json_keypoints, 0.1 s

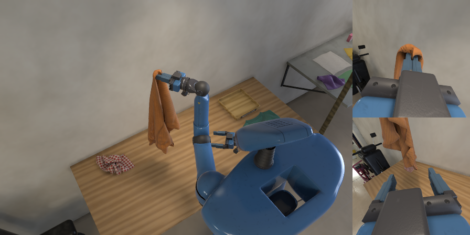R 467 -114 1233, 71 69 -16, 70 -72 0, 83. L 646 131 1745, 82 57 4, 57 -82 0, 5. Base. Camera -347 618 2741, 56 -32 -77, -53 -85 -3
{"right": {"points": [382.5, -196.5, 1252.1, 431.7, -77.1, 1233.2, 503.2, -150.6, 1233.4]}, "left": {"points": [548.0, 62.3, 1740.2, 653.2, 121.0, 1744.8, 639.1, 141.1, 1744.7]}, "base": [0.0, 0.0, 0.000]}

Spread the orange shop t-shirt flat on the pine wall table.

{"right": {"points": [410.4, -190.6, 1232.1, 454.4, -70.1, 1211.1, 527.6, -138.3, 1211.6]}, "left": {"points": [548.6, 62.0, 1740.1, 653.0, 121.9, 1744.9, 640.2, 140.0, 1744.8]}, "base": [0.0, -0.2, 0.000]}
